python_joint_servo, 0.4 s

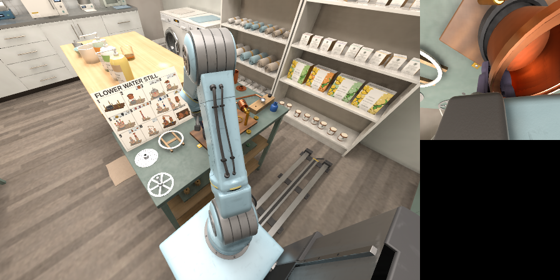R joints 24 29 1 113 -34 49 11, 465 -218 92, -11 -20 -97, -49 -84 23, 13. Torso joints 418. Base. Camera 0 134 643, 51 -43 -75, -65 -76 0
arm.servo_j([0.417, 0.500, 0.024, 1.964, -0.592, 0.853, 0.185])
arm.gripper.move(0.013)
torso.move(0.418)
base.move(0.000, 0.000, 0.000)

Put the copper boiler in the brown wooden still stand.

arm.servo_j([0.412, 0.535, 0.016, 1.966, -0.591, 0.809, 0.212])
arm.gripper.move(0.000)
